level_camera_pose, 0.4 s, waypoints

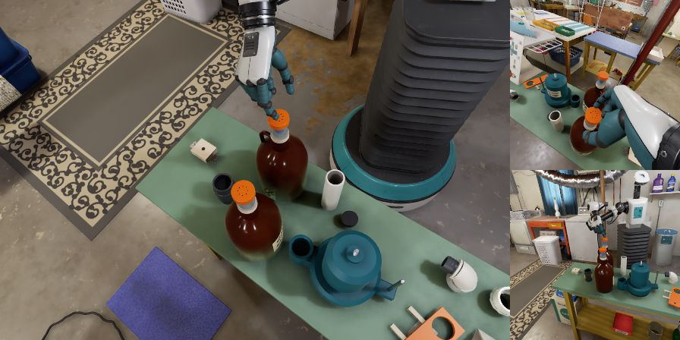R -2 501 416, 37 91 -20, -48 0 -88, 34, tips 15 13 124, 15 81 126, 7 43 74, -10 40 66, -21 39 59. Base. Camera 817, -9 88 47, 99 11 0
R500625354537591480452500412034t500500500i500500500m500500500r500500500l500500500 B500500500

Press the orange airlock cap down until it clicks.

R501630357530594485452501412034i499501500 B500499500
